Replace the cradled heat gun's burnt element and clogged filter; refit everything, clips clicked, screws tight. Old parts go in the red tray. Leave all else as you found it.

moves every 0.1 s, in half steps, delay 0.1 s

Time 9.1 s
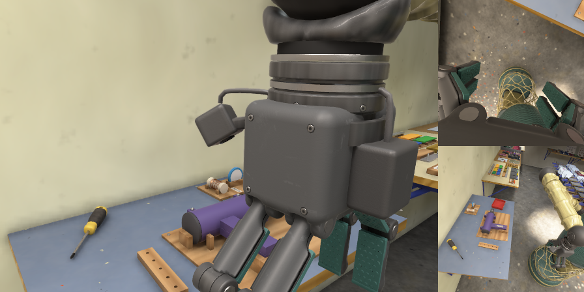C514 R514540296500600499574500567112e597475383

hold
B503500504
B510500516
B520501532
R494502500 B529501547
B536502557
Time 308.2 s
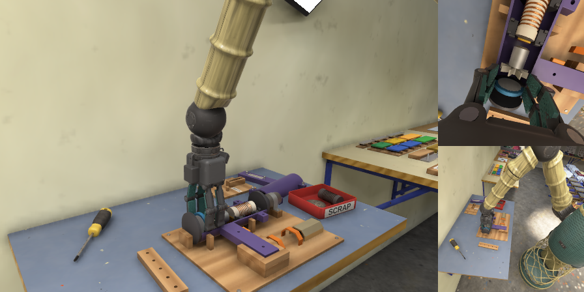C514 R492587426500600500562500422061e533427376

hold
R500498500
hold
hold
R500494500
R500486500500500500497
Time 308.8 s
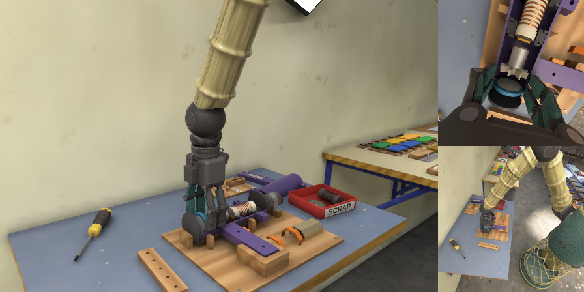C514 R492586426501600500562500422066e533427376

R499476498
R504470499
R522468503
R546472505
R573486508
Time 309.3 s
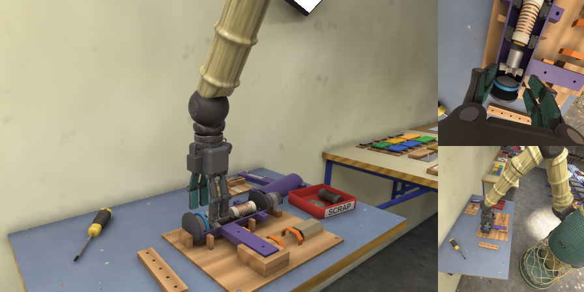C514 R497579426500600500562500422063e539421373

R591500510
R600508511500500500500
R600506511500500500496
R600506511e560484532
R600506511
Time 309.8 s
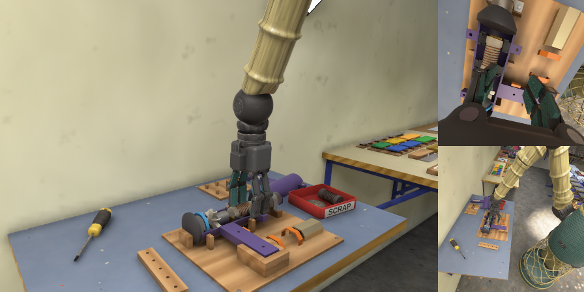C514 R522580429500600500562500422059e554416381

R600506511
R598506512
R591506510
R584506508
R564502507
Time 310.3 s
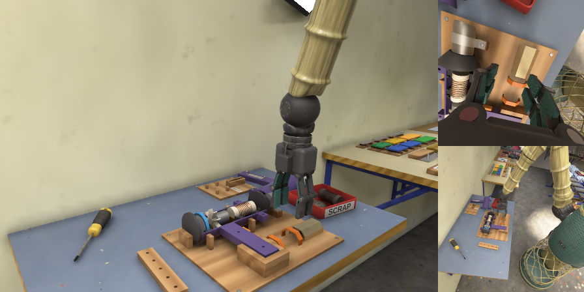C514 R548582432499600500562500422059e570414389

R542500504
R520500501
hold
hold
hold
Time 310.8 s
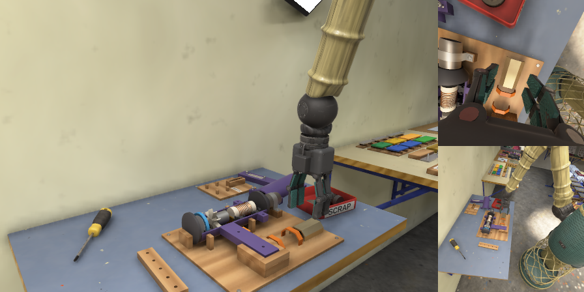C514 R553582433500600500562500422059e573413390

hold
R499512498
R499526498
R500542500
R500550500
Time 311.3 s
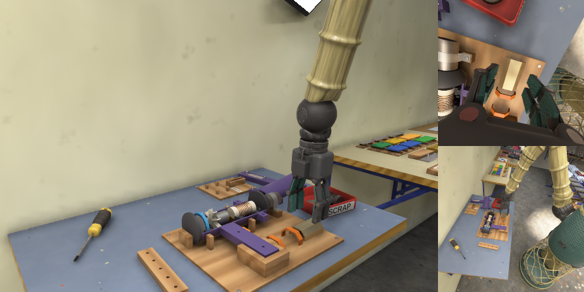C514 R553587433500600500562500422059e570417394

R500540500
R500524500
R499512498
R501508497
R499506498
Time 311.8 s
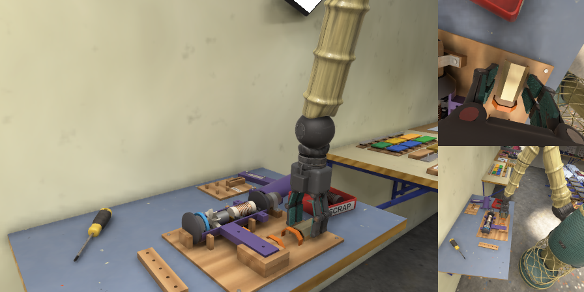C514 R553594433500600500562500422059e568422399

hold
hold
R502498499500498500484
hold
R500500500
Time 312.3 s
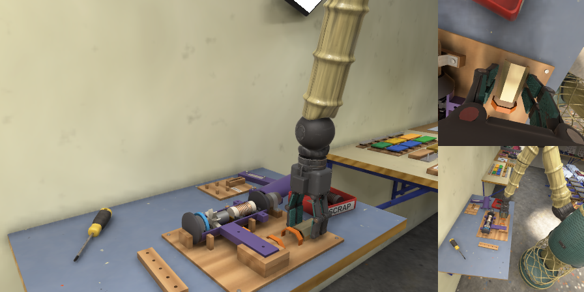C514 R553595433500600500563500422047e568422400

hold
hold
R499500498500500500496
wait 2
R500496500
R500494500
R500486500
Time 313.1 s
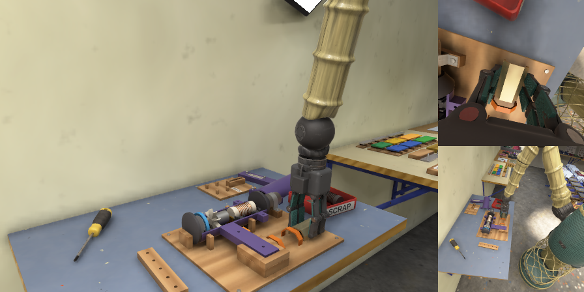C514 R553594433500600500563500422047e568421399

R499480498
R501470497
R499460498e519472470
R496438499e524462453
R488426502e521458439
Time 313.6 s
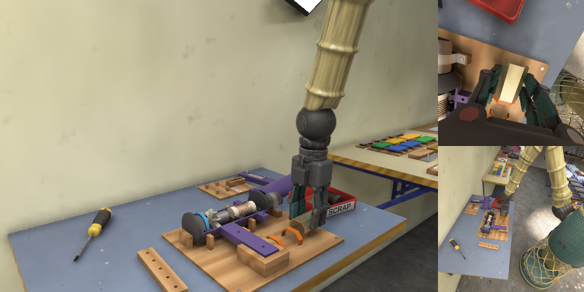C514 R553587433500600500563500422047e572415392

R461436510e499472449
R434460517500502500500e472492470
R410484528e451510488
R400498529e442522499
R396498529e441526502
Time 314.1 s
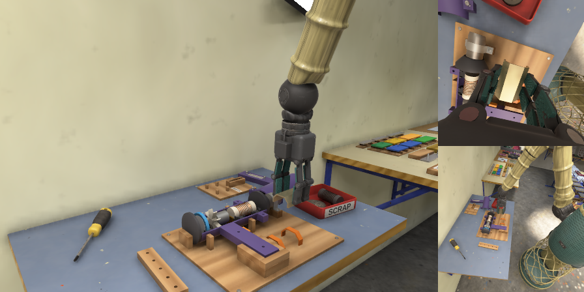C514 R538575437501600500562499422047e564414384

R397500526e443526506
R411512524e447530513
R431524521e455532518
R462530512e473526520
R489528504e488518519
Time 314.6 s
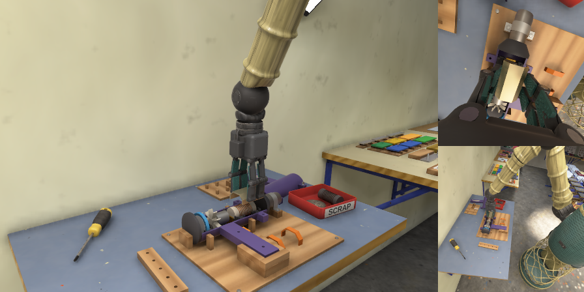C514 R515578444501600500562499422047e550421387

R502520499e495510515
R502512499e498506507
Re499504503
hold
hold
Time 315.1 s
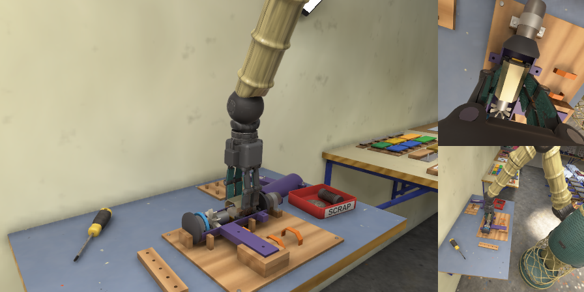C514 R514583444500600500562500422047e549423389

hold
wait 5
R499502498
R501506497
R501508497
R502508499
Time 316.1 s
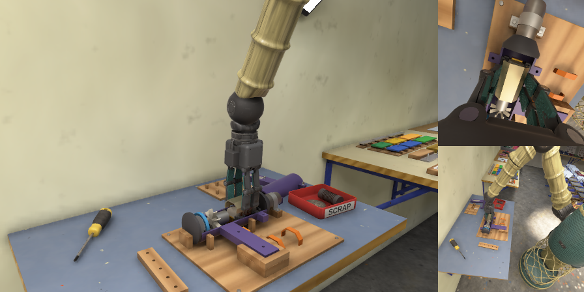C514 R515583444500600500562500422047e549424389

R500508500
R500508500
R499508498
R499508498
R500508500
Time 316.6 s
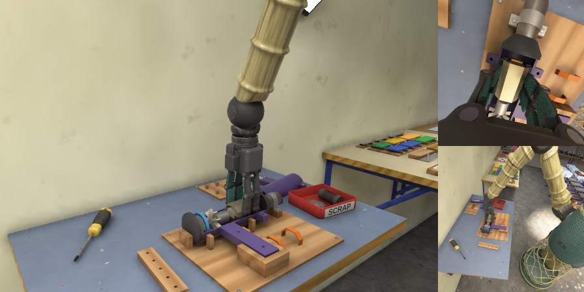C514 R515586444500600500562500422047e548425390

R500508500
R500500500
hold
hold
hold
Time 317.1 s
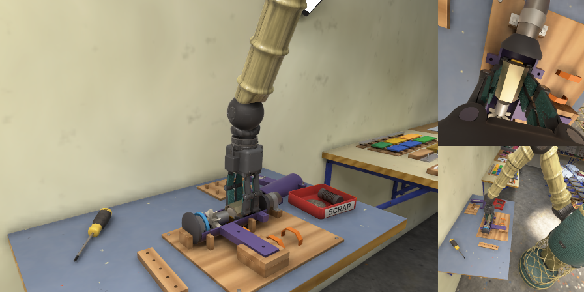C514 R515586444500600500562500422047e548425390

hold
hold
R500500500502500499510
hold
hold
hold
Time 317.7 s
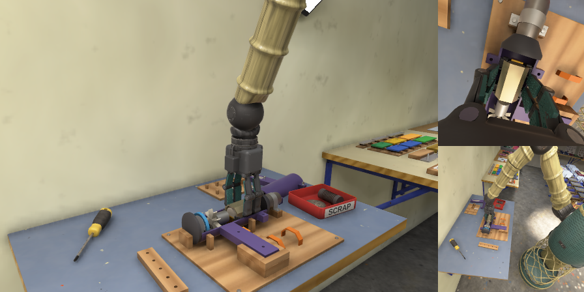C514 R515586444500600501562500422057e547425390

hold
hold
R499492498
R499486498500502500503
R501474497500502500503
R502466495
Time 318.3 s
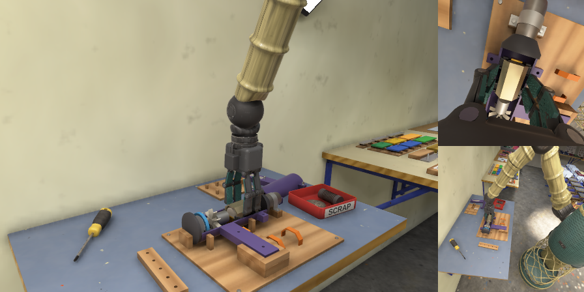C514 R515583444500600500562500421060e548424388

R515468476
R532480452
R547494430
R556508418498500501507
R555514417
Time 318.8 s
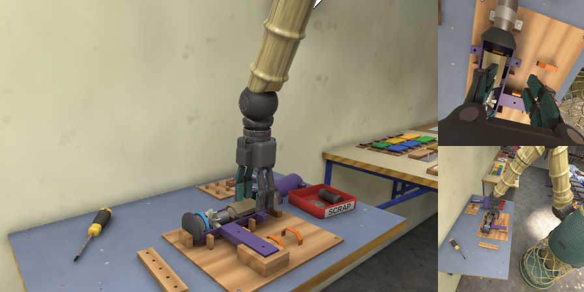C514 R524580430500600500562500421060e554416380

R551512422
R540508439
R526504459
R512504481
hold
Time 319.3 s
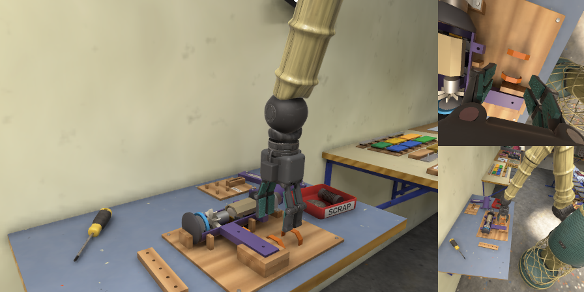C514 R533582416500600500562500421067e558413377

hold
hold
hold
R502510499
R502526499
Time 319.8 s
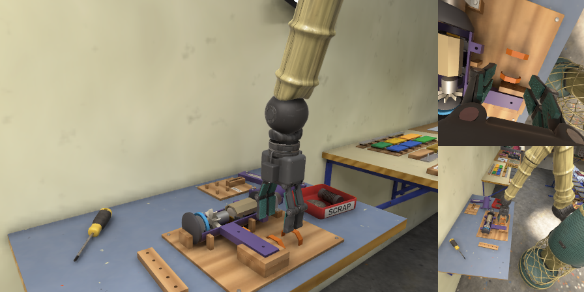C514 R533583416500600500562500421067e557413378

R502542499
R500550500
R501540497
R499524498
R499512498
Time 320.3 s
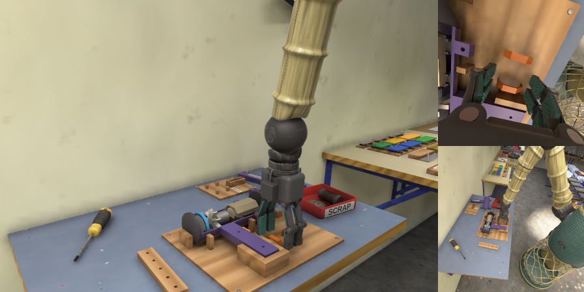C514 R534593416500600500562500421067e552420386

R500508500
R500506500
hold
hold
R499500498500500500460
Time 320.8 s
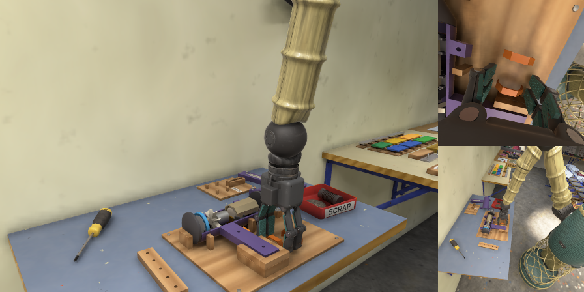C514 R534594416500600500562500421067e552421387

R500500500500500500460
R500500500500500500460
R502500499500500500460
R501498497500500500490
R499498498500500500490
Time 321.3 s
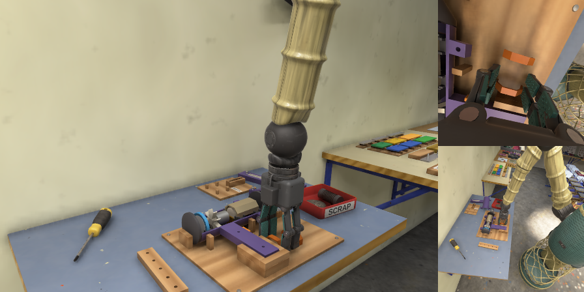C514 R534594416500600500562500421053e552421387

R500500500500500500490
R500500500
hold
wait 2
R500496500
R500494500
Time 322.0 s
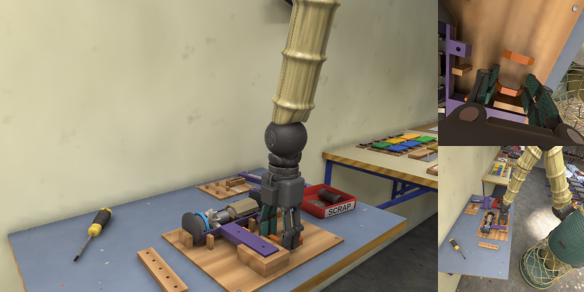C514 R534594416500600500562500421053e552421387

R499486498
R499480498
R499472498
R500464500e518476474
R500446500e528466460
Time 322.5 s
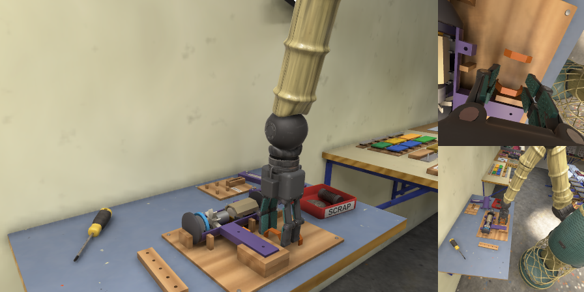C514 R534588416500600500562500421053e555417382

R496432506e532460448
R483438519e520472455
R467454537e503490478
R449476559e484508504
R441492572502498499500e470522523
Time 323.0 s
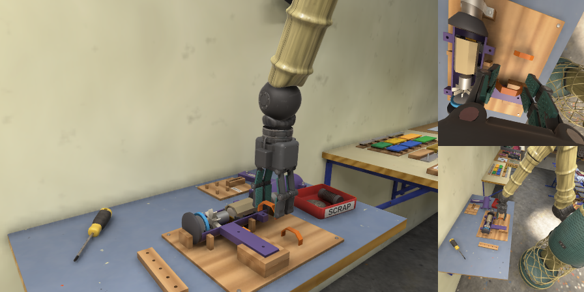C514 R527575424500600500562500421053e558412374

R436500576e467530533
R436502572e466534536
R449514559e468534535
R464528543
R482532521
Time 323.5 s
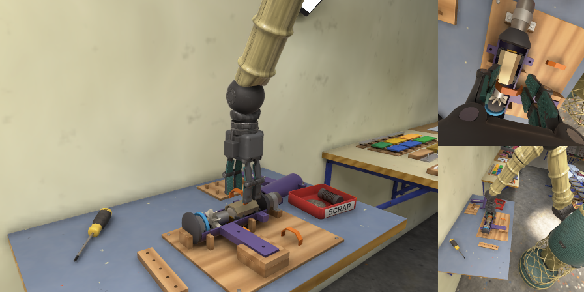C514 R513578441500600500562500422053e549420383

R494526506
R501516497
R501510497
hold
hold
